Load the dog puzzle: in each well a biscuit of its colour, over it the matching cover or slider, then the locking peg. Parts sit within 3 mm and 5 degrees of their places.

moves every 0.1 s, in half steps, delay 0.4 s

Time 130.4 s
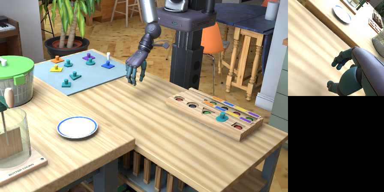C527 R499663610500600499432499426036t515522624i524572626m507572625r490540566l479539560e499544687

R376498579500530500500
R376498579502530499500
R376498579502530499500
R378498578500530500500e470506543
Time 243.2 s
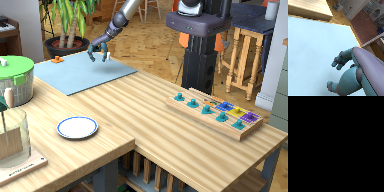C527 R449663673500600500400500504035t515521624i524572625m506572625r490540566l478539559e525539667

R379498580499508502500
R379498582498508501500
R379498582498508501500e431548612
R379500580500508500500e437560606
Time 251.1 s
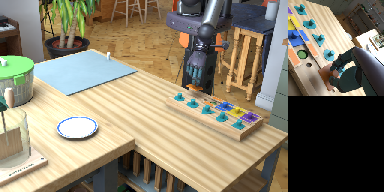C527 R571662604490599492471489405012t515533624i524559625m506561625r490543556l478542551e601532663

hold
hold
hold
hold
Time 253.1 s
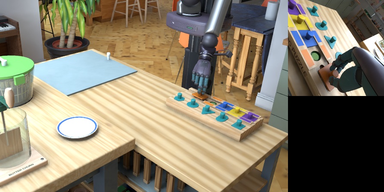C527 R575670602490599490476487404011t515533624i525559626m505561625r490543556l478542551e605540658

R496506493512500484500
R503502487510500489500
R510500485
R518498481503500497500
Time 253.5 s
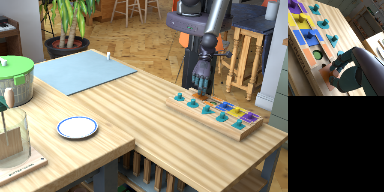C527 R576672602493600494475492403011t515534624i525559626m505562625r490543556l478542551e602540657

R515500486
hold
hold
Rt501509498
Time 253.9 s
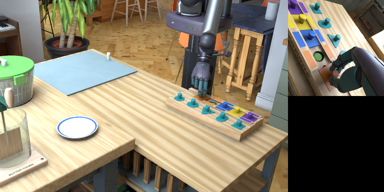C527 R576672600499600499475499403012t515533624i525558626m505561625r490543556l478542551e594538655

Ri499496498
hold
R504500499t502511497i499495498m500495498
R511498493
R520498482
R528498474
R534498466
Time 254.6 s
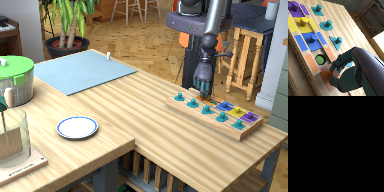C527 R578672599500600500475500403011t515533624i524558625m505561625r490543556l478542551e595539655

R536498465
R533498468
R526498474
R518498483
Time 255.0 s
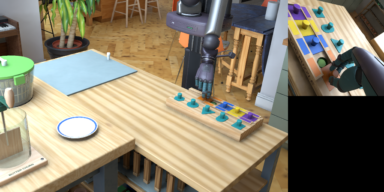C527 R580672596500600500475500403011t515533624i525558625m505561625r490543556l478542551e598539655

hold
hold
hold
hold
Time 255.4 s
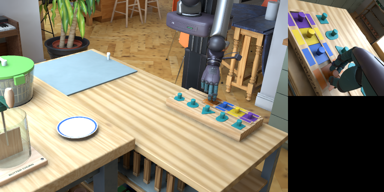C527 R586672591500600500475500403011t516533624i525558625m505561625r490543556l478542551e603542656

Rt500508498i499496499m500496499
Rt500503499i499499499m500499499
Rt500499500i500501500m500501500
Rt500497500i500503500m500503500
Rt500495500i500505500m500505500
Rt500488500i501514500m500513500r500498504l500498503
Rt500491500i499511500m501508500r500499504l500499503
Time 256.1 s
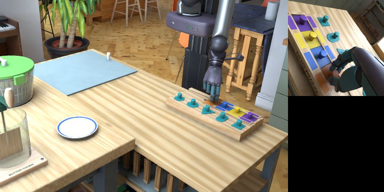C527 R587672589500600500475500403012t515533624i525559625m505562625r490543556l478542551e604543656

Rr500498507l501498506
Rl501499503
Rr500500504l501498504
R499496502r500500502l501499503
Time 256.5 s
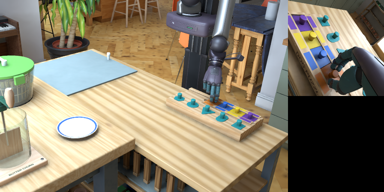C527 R587672589500600500475500403029t515525625i525568625m505570625r490542558l478541552e604543656

R499476502r500500502
R493456506l500500502
R467448525500510500500r500500502
R437454550500518500500
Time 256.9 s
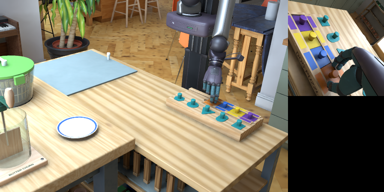C527 R587672589500600500475500403036t515521624i524572625m506572625r490541563l479539557e604543656

R408470572500528500500
R392482583500532500500
R385492587500536500500
R385498589500536500500
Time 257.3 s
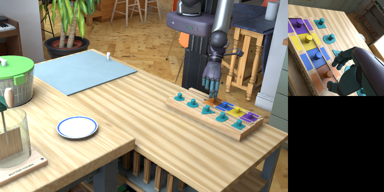C527 R585666591500600499473499404036t515521624i524572625m506572625r490541566l479539559e603539659

R383500589500536500500
R384500591500534500500e455490493
R384498591500534500500e450490493
R386498591501536502500e444492492
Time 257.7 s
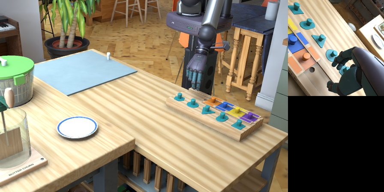C527 R568663603500600499456499410036t515521624i524572625m506572625r490541566l479539560e598532661

R386498591501536502500e433492491
R386500591501536502500e427494491
R386500593500534500500e425496491
R387500595500536500500e422498494
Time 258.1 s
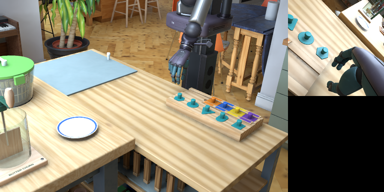C527 R549663618500600499439499420036t515521624i524572625m506572625r490541566l479539560e590530660

R390498598500536500500e418498497
R392498599500536500500e414500502
R395498601500534500500e410500505
R396500605502534499500
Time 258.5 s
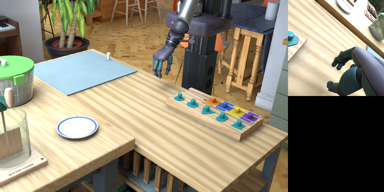C527 R530663632499600499425499434036t515521624i524572625m506572625r490541566l479539560e578529659

R398498606500534500500
R401500609500536500500
R406498612500536500500
R408498614501536502500
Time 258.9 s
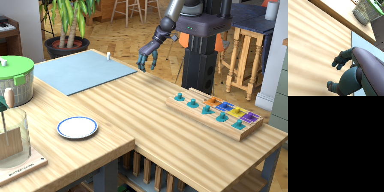C527 R512663648500600499413499450036t515521624i524572625m506572625r490541566l479539560e564529659

R411498617501536502500
R414500620500536500500
R419500623500534500500
R424500626502534499500
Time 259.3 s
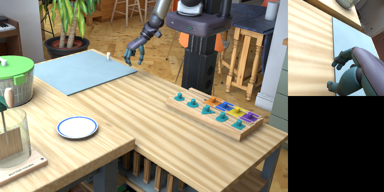C527 R496663665500600500405500469036t515521624i524572625m506572625r490541566l479539560e548529662

R426498627502536499500e427508551
R428498627500536500500e430508554
R428498627500536500500e431510560
R431500628500534500500
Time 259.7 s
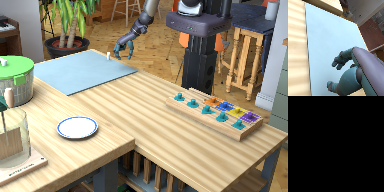C527 R482663684500600500401500488036t515521624i524572625m506572625r490541566l479539560e533529669

R433504621500534500500
R439508612501530502500
R452518585501524502500
R468524558502516501500
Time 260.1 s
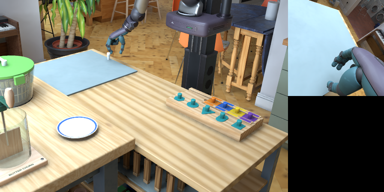C527 R470663704500600500400500508036t515521624i524572625m506572625r490541566l479539560e521530679

R484522531
hold
R500504506500502500500
hold
